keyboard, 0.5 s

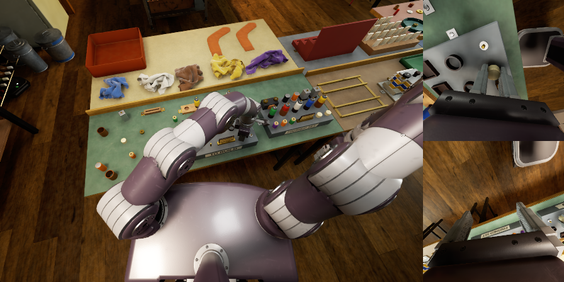R 452 622 257, 1 100 1, -100 1 0, 94. L 152 781 440, -1 100 0, -25 0 -97, 26. Base. Head 0 62. Camera 860, 0 88 47, 100 0 0

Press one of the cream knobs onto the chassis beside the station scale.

R> r1 s1 L> a1 f15 s2 x26
